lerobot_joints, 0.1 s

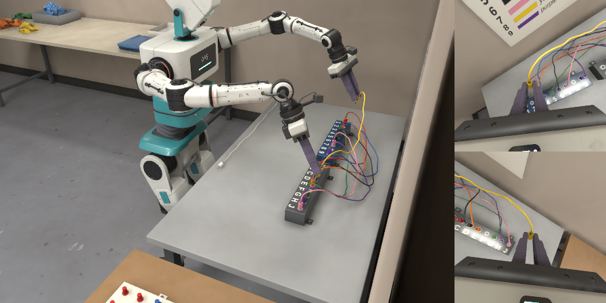R joints 101 38 -95 60 82 -70 1, 710 -339 239, 48 -6 -88, 32 -92 23, 15. L joints 108 27 -110 62 91 -66 13, 711 243 240, 47 6 -88, -33 -92 -23, 15. Torso joints 386. Base. Camera 934 -1354 923, -39 76 -52, 90 44 -2
{"right_j1.pos": 100.5, "right_j2.pos": 37.9, "right_j3.pos": -94.9, "right_j4.pos": 59.6, "right_j5.pos": 82.4, "right_j6.pos": -70.5, "right_j7.pos": 1.0, "right_grip.pos": 11, "left_j1.pos": 108.3, "left_j2.pos": 27.4, "left_j3.pos": -110.4, "left_j4.pos": 61.6, "left_j5.pos": 91.1, "left_j6.pos": -65.7, "left_j7.pos": 12.7, "left_grip.pos": 11, "t1.pos": 385.6, "forward.pos": 0.0, "left.pos": 0.0, "turn_left.pos": 0.0}

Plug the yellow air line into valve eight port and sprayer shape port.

{"right_j1.pos": 97.6, "right_j2.pos": 36.9, "right_j3.pos": -94.0, "right_j4.pos": 59.9, "right_j5.pos": 79.1, "right_j6.pos": -63.6, "right_j7.pos": 10.9, "right_grip.pos": 0, "left_j1.pos": 105.9, "left_j2.pos": 26.0, "left_j3.pos": -110.3, "left_j4.pos": 61.1, "left_j5.pos": 87.5, "left_j6.pos": -58.9, "left_j7.pos": 23.1, "left_grip.pos": 0, "t1.pos": 385.1, "forward.pos": 0.0, "left.pos": 0.0, "turn_left.pos": 0.0}
